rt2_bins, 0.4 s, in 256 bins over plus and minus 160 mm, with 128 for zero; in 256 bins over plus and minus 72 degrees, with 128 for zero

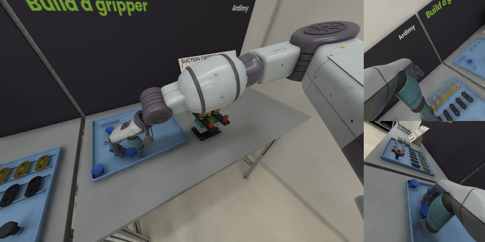R 559 106 28, 2 6 -100, 32 95 7, 49, tips 21 23 154, 34 92 155, 9 92 154. L 505 547 357, 0 0 -100, -100 0 0, 119, tips 21 14 152, 30 -130 154, 6 -130 154. Base. Head -15 42. Camera 237 -22 445, 72 -19 -67, -26 -97 0

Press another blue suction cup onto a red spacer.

0 128 128 128 128 128 128 186 128 132 128 128 122 128 128 123 128 128 128 128 128 128 128 0 128 128 128 128 128 128 128 128 128 128 128 128 128 128
